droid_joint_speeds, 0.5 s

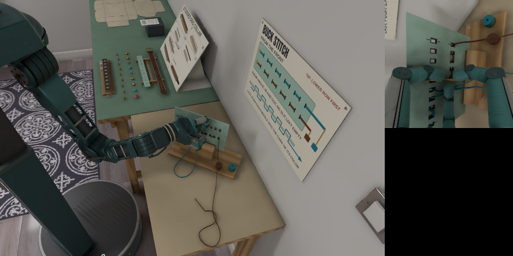R joints 78 19 112 69 -63 142, 368 -431 162, 77 -22 -60, -53 32 -79, 16, tips 0 -16 136, 14 8 137, -14 8 136. Torso joints 579. Base. Camera -194 -753 889, 56 37 -74, 59 -81 4

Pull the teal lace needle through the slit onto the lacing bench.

[0.00, 0.00, 0.00, 0.00, 0.00, 0.00, 0.97, 0.000, 0.012, -0.001, -0.008, -0.006, -0.001, 0.008, -0.006, 0.001, 0.000, 0.000, 0.000, 0.000]
